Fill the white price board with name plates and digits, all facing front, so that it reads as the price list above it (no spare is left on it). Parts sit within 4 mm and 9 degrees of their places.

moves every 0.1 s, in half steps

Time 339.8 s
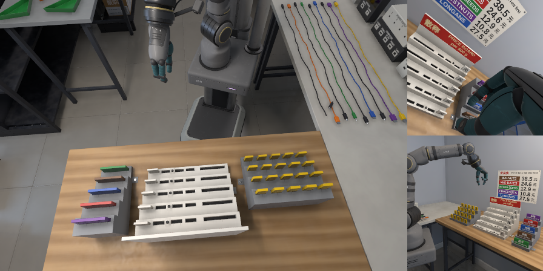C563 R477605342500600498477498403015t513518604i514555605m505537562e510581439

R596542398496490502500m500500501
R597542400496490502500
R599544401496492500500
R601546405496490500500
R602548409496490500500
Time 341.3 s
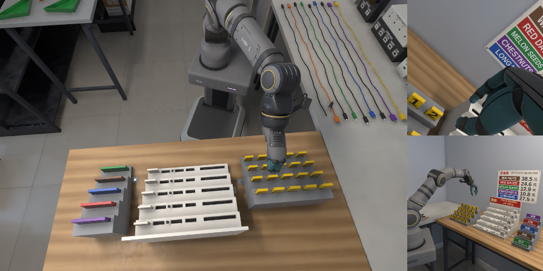C563 R543636296500600492497492400015t513520605i513559606m505537563e512597400

R628562478496492502500e556550457
R630562488496492502500
R628562500496492500500
R628564509496492500500
R626564520497492499500
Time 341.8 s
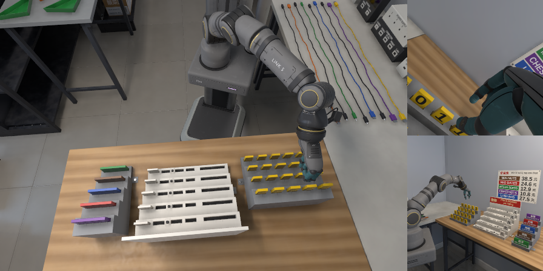C563 R569649295500600490503490401015t513520605i513559606m505537563e524607393

R621564529
R607560533497494499500
R590558533
R566554526497496499500
R544552521500496500500
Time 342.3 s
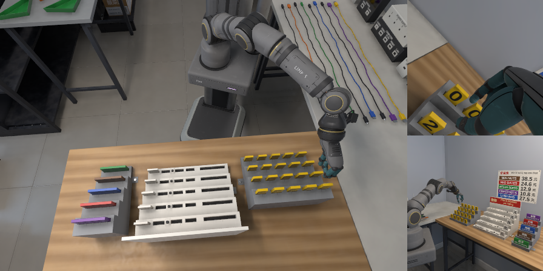C563 R589661301501599489506489401015t513520605i513559606m505537563e535612393

R523540512
R509528507500498500500
R501516502
hold
hold
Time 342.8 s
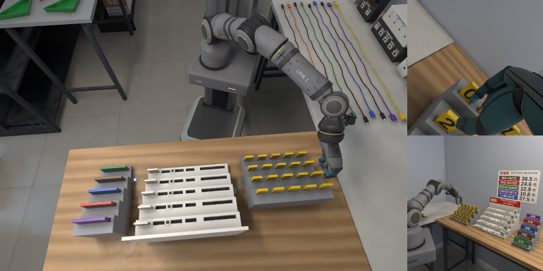C563 R591666302501599489507489401015t513520605i513559606m505537563e536613393

hold
hold
hold
hold
R496496500
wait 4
R498512501
R499526503
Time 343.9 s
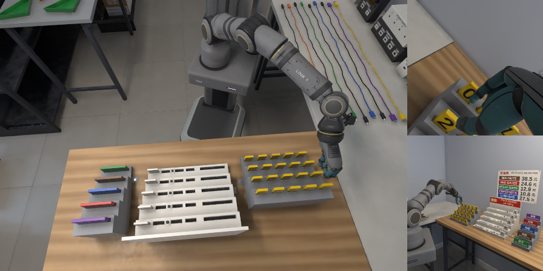C563 R591666302501599489507489401015t513520605i513559606m505537563e536613393

R499540503
R499546503
R498538501
R498528501
hold
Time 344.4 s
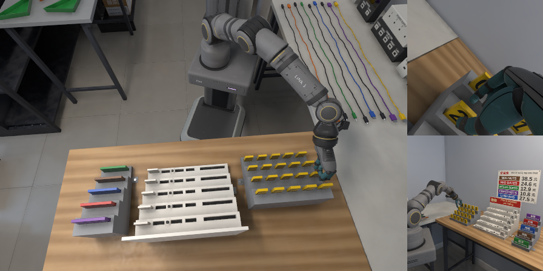C563 R591674302501599489507489401015t513520605i513559606m505537563e537614393

hold
R498500501
hold
hold
Rt500506500i500494500
hold
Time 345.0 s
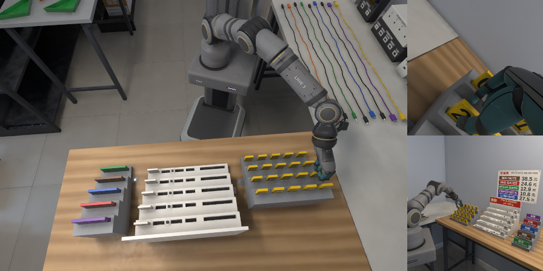C563 R591674302501599489507489401011t513522605i513556606m505537563e537615393

Ri500493500
Rt500505500i501493500
Rt500504500i501493500
Rt500505500i501493500
Rt500505500i501493499
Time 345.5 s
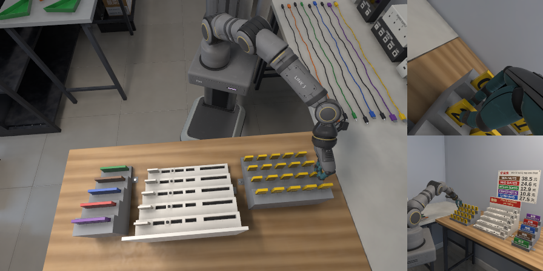C563 R591674302501599489507489401001t513529605i514547606m505537563e537615393

Rt499502500i500496499
Rt500504498i501494498m500500499
Rt501509496i502491496m500500497
R498492501
R498478501t501510497i501491497m500500497
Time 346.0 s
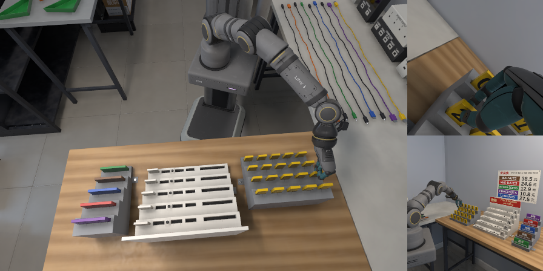C563 R591674302501599489507489401000t513529604i514545605m505537560e537614393

R496454500m500500497
R492430501
R471416504
R440412506t501508498m500500497
R404430510
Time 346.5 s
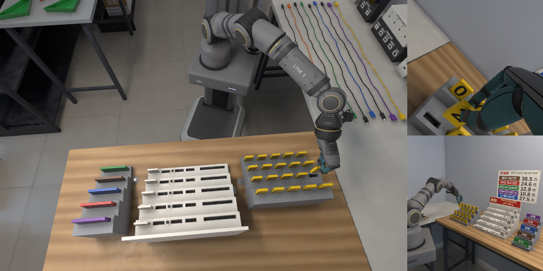C563 R586660302501599489507489401000t513529604i514545606m505537556e534609395

R377458513e418428533
R363488515t501509497m500500498
R357508515
R355516516
R355520516m500501499
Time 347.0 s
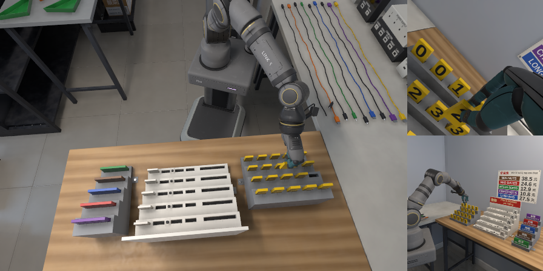C563 R559659305501599489507489401000t513529604i514545606m505537554e518596402

R355520516
R354522514503500501500
R354522514
R354522514503502501500
R355520516
